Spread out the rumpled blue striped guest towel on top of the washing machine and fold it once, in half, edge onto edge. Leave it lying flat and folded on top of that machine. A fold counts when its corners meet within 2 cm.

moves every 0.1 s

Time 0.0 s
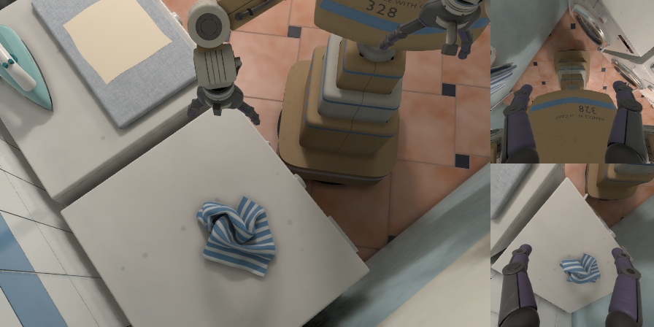C574 R485731343500600500599500485126t500426646i500574647e526653381 L583691359500600500401500515126t500575646i500426647e636646377

R501498501 L502499501
R501500501 L502501501
R502505501e499508498 L501506501e499509496
R502512501e499516497 L501512501e499517495
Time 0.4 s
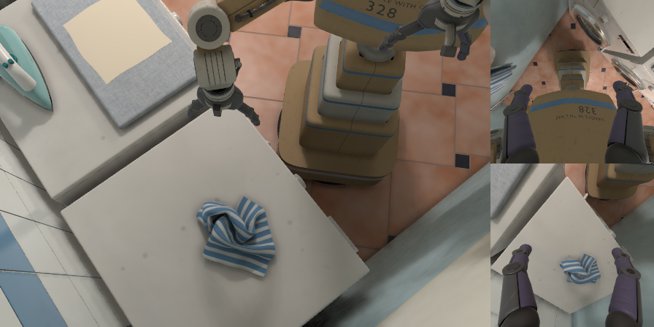C574 R484732342500600500599500485126t500426646i500574647e526654380 L583692359500600500401500515126t500575646i500426647e636646377

R501518501e499523496 L502518501e499524494
R501522501e500525495 L502522501e499525494
R501526501e501527493 L502527501e497526495
R502524502e500526495 L502525501e497525495
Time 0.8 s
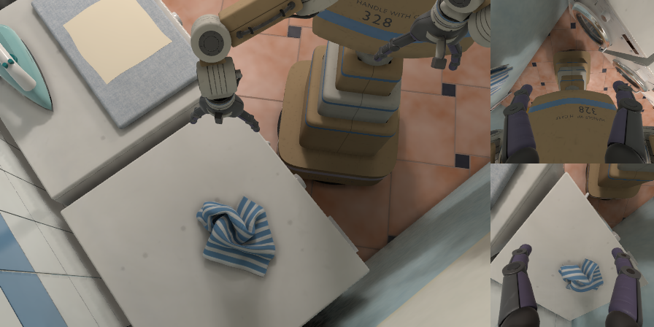C574 R484743342500600500599500485126t500426646i500574647e527664379 L583703359500600500401500515126t500575646i500426647e636656376

R501523502e500525495 L502524501e498525495
R501519501e499523497 L502520501e499524495
R502519501e499523497 L501520502e499524495
R502520501e499524496 L501521502e500525494
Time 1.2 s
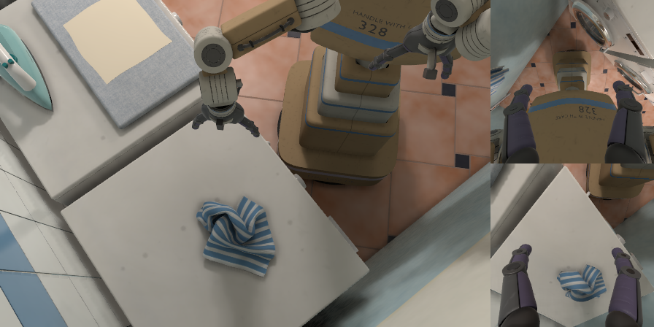C574 R485753343500600500599500485126t500426646i500574647e528673377 L583712359500600500401500515126t500575646i500426647e635665374

R501520501e499525496 L502521501e499525494
R501519501e499524496 L502520501e500524494
R501521501e499524496 L502521501e499524495
R501521501e499525495 L502522501e499524494
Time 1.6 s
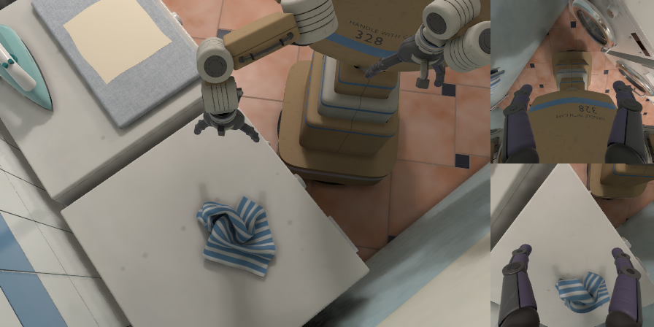C574 R485761342500600500599500485126t500426646i500574647e529683376 L583720359500600500401500515126t500575646i500426647e635675373

R501521501e499525495 L501521501e499525494
R501520501e500525495 L501520501e499525494
R502519502e500524496 L502520502e500524493
R502516502e500523496 L502518502e500524493
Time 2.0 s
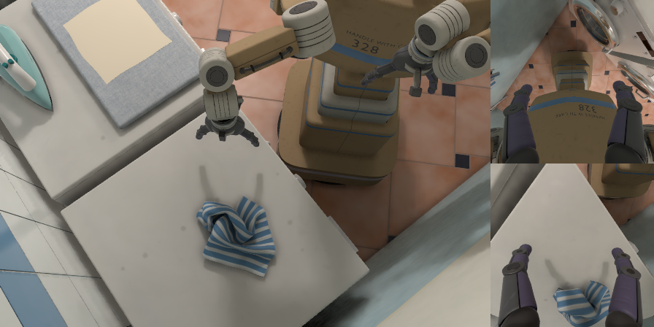C574 R485770342500600500599500485126t500426646i500574647e530693374 L583729359500600500401500515126t500575646i500426647e635685371

R501512502e498521497 L502513502e501523493
R501506501e498515497 L501506502e501516494
Le500508495
hold
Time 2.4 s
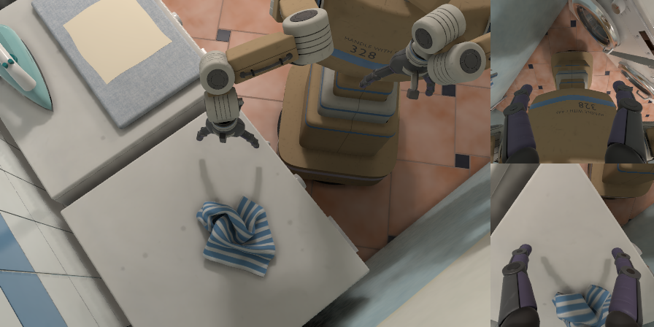C574 R485773343500600500599500485126t500426646i500574647e530699374 L583733359500600500401500515126t500575646i500426647e636691370

hold
hold
hold
R502495498499498500500t500510500i500490500 L503498500505501502500t500489500i500511500
R503492495497496500500t500512500i500488500 L504495500510503503500t500488500i500512500e510503489
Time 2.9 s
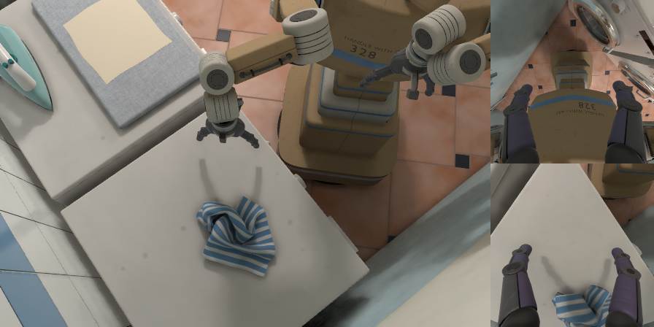C574 R485773342500600500599500485126t500427646i500572647e530699374 L583733359499600502401499516126t500572646i500428647e636691368

R504489492496494499500t500511500i500489500e494491508 L504492499514504505500t500489500i500511500e514503486
R505488491496493499500t500508499i500490499e492488511 L504491500516504506500t500492499i500510499e516505483
R504487490495492499500t500506500i500489500e491488512 L503491500518504507500t500494500i500511500e516509480
R504487489494490499500t500506500i500489500e490490511 L503492500519504507500t500494500i500511500e515511479
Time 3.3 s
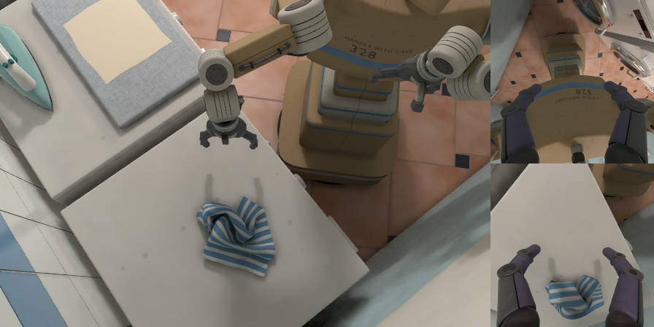C574 R486769338502600494600498495099t500441646i500557647e527694378 L584730359492597525403487520099t500559646i500443647e643693363

R505486487494490499500t500506500i500488500e489491510 L500492500518502507500t500494500i500512500e513513480
R506485486493489498500t500507500i500489500e489493508 L498492501518500507500t500493500i500512500e509516479
R506486486493489498500t500507500i500489500e488496505 L496493501518499508500t500493500i500512500
R505486485493488498500t500508500i500488500e486497505 L495494501518498508500t500492500i500512500
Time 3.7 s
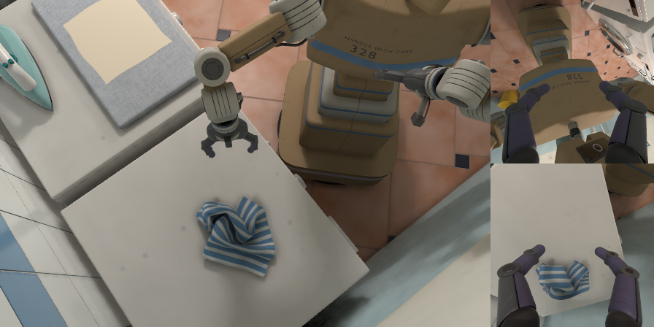C574 R488763332506599485599495511078t500449646i500544647e523691382 L582726360483585549405472516077t500551646i500457647e648698355

R506488484493488499500t500508500i500488500e486497506 L493495500517497509500t500492500i500512500
R506488484492488498500t500508500i500488500 L490496500516496511500t500492500i500512500
R506488484492488498500t500508500i500488500 L488498500514495512500t500492500i500512500
R506490485492488498500t500509500i500495500 L487499499512494514500t500490500i500505500
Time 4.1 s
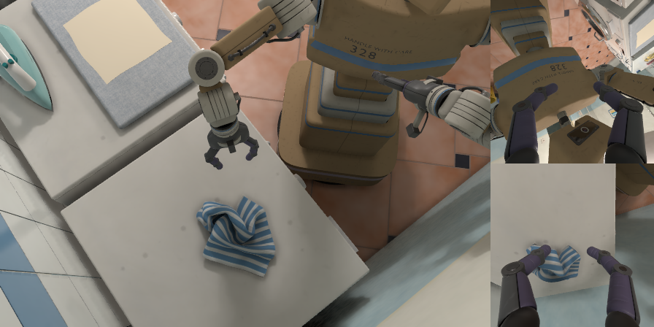C574 R490758325512597477596495529055t500459646i500530647e518690384 L578725360468569565410456503054t500541646i500471647e651706348

R506491484492488498500t500512500i500494500 L485501497510493516500t500488500i500505500
R506492485492488498500t500512500i500496500 L485504496507493517500t500488500i500503500
R505493485493488498500i500499500 L485506494502493518500t500498499i500505499
R505495486493489498500t500506498i500488496 L485507492499493518500t500491497i500517495
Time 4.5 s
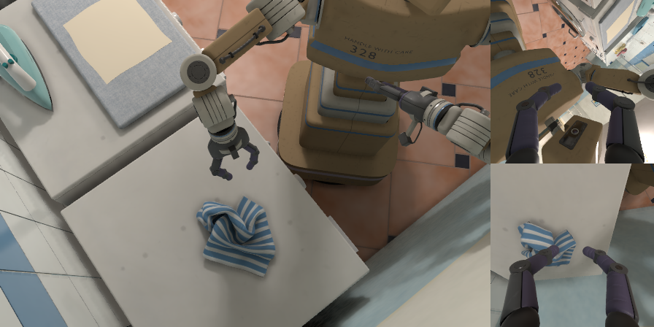C574 R493755317520593470589496546036t500472646i500525647e512691383 L570726357447552567424436490037t500529646i500476647e655706347

R505496487493490499500t500504500i500499500 L486508490496494518500t500497499i500504499
R505497488494491499500t500506499i500491498 L486510489494494518500t500488498i500512496e507491505
R505497489495492499500t500501501i500504502 L486510488491494517500t500499502i500492503e508492504
R504497490495492499500i500503501 L486511487489495516500i500492502e506496502
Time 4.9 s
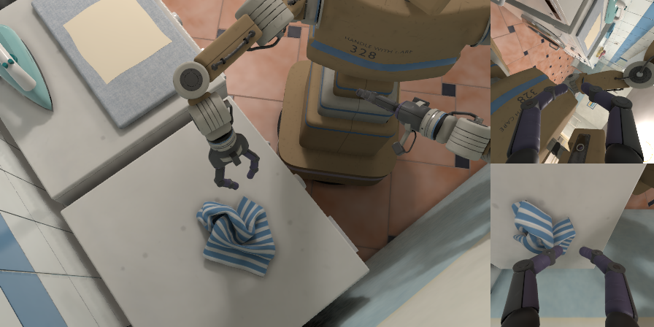C574 R495754312526590466582498558025t500477646i500519646e507694382 L563730352430542558443418491019t500521644i500486644e658701350

R503498492495493499500i500505501 L487511487487496514500e504499501
R503499494496495499500 L487511486486496514500e504501500
R503499497 L487510487484496513500e502501499
R502499500499499500500 L487510486483496511500e501502498
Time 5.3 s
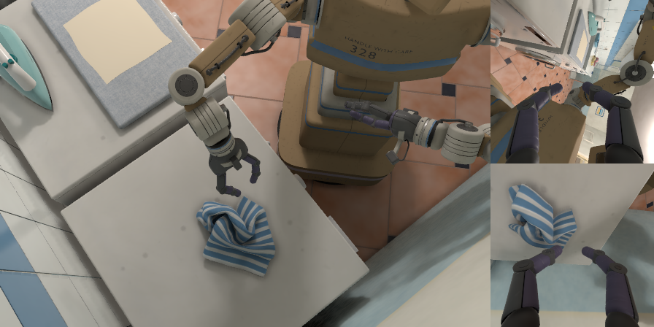C574 R496754308530588464577500564031t500476646i500523647e504696381 L557735345419538546460408506031t500524646i500476646e659700351

L487510486483496510500e500504497
L487511486483496509500e499506496
L487511486482497508500e498506496
R502498501 L488510486482497508500e498507495
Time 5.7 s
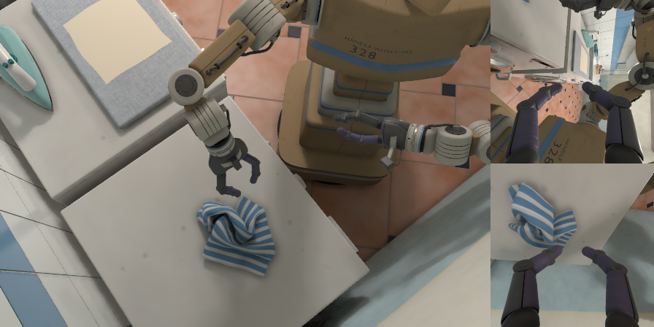C574 R495754309530588463577500564031t500476646i500523647e504696381 L552739339413537534470408525031t500524646i500476646e659702350

L489510486481497507500e497507495
L489511485481497505500e496508495
L488510485481497504500e495508495
L488510485481497504500e494509494
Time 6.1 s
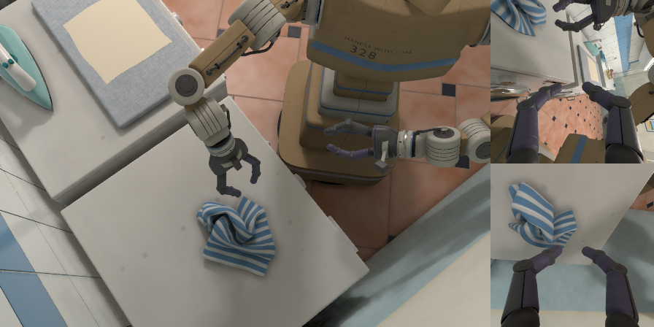C574 R496754308530588463577500564031t500476646i500523647e504696381 L546745331409538519476417551031t500524646i500476646e658704348

L489510485481497503500e494509494
L489510484480496502500e493509495
L490510484480496501500
L491510485480497501500
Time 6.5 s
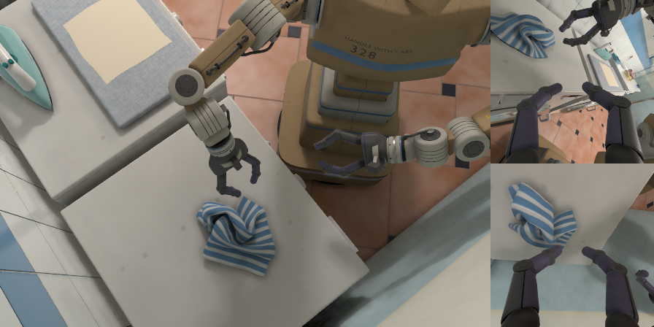C574 R496754308530588463577500564031t500476646i500523647e504696381 L541750324408539504475434570032t500524646i500476646e655707347

L490509485480497500500e488506499
L490510484480497499500
L491510483481496499500e487508498
L492510484481497498500e486507499
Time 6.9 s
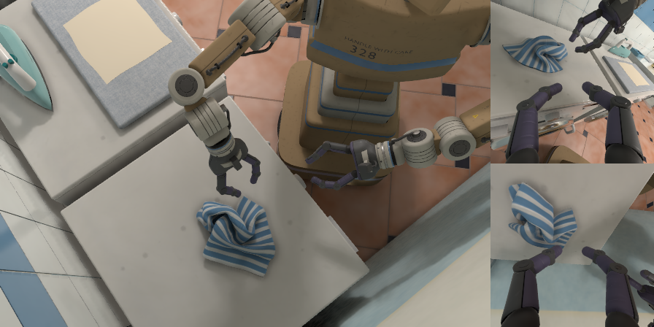C574 R496754308530588463577500564031t500476646i500523647e504696381 L537754317409539491472453584032t500524646i500476646e650708347

L492511484481497497500e485507500
L492510485481496496500e484508500
L492509485481496496500e484508501
L493509485482497496500e484509501
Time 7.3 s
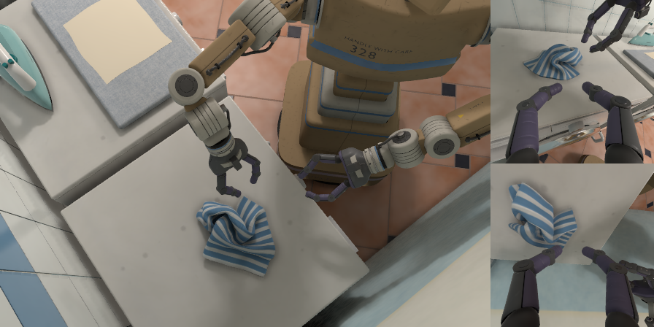C574 R495754308530588463577500564031t500476646i500523647e504696381 L533759310411540476466479592032t500524646i500476646e644711347

L495507487485497497500e487510499
L496505491489498498500e490509499
L498502496494499499500e493506500
Le496504500
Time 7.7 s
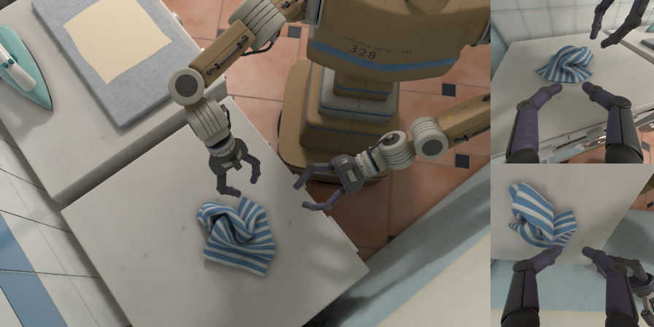C574 R496754308530588463577500564031t500476646i500523647e504696381 L531762304414539466463499593032t500524646i500476646e640713347

L501498501499499500500
L502498501
hold
hold
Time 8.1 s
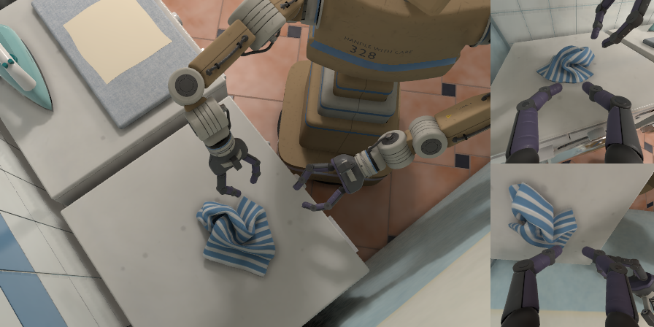C574 R496754308530588463577500564031t500476646i500523647e504696381 L531762304415538465462500593032t500524646i500476646e640713347

hold
R502499502 L502498502
R503498503
L502497502
hold
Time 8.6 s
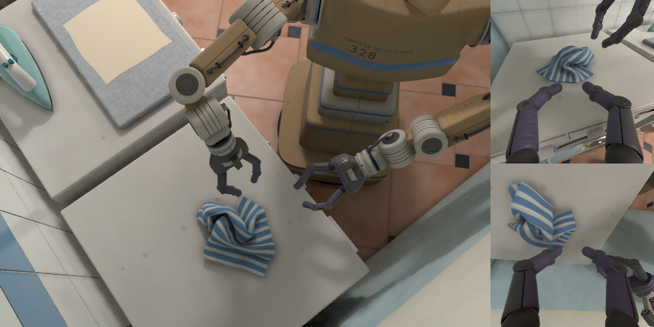C574 R496754309530588463577500564031t500476646i500523647e505695381 L531762304414538465462500593032t500524646i500476646e640713347

hold
hold
R503513497
R504528493
R505540489499501501500
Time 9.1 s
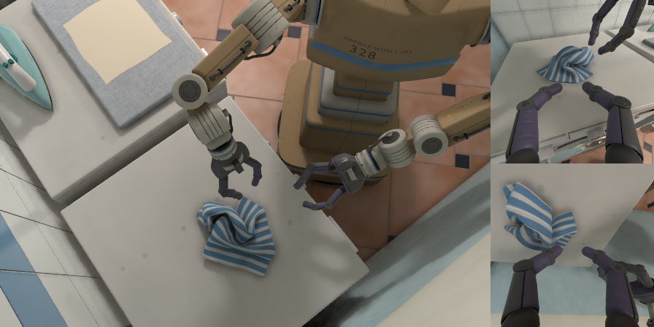C574 R496760307530588463577500564031t500476646i500523647e506697379 L531762304415538465462500593032t500524646i500476646e640713347

R505544489498501502500
R504537491
R503529495
R502520498
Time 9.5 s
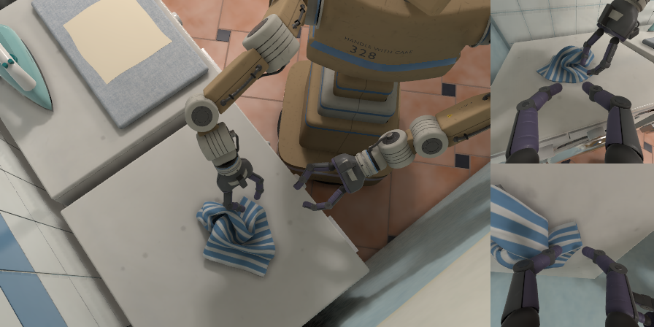C574 R498776303529588462577502563031t500476646i500523647e511703372 L531762304415538465462500593032t500524646i500476646e640713347

R502516500
R502514500
R501513501
R501507502
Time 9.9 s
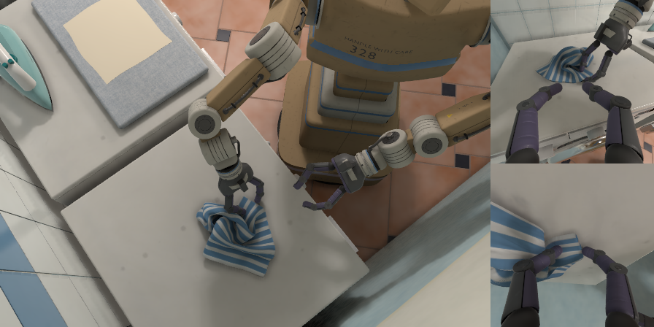C574 R498782302528588461577503563031t500476646i500523646e512706370 L531762304414538465462500593032t500524646i500476646e640713347

R501506502t500505500i500496500
Rt500505500
hold
Rt500505500
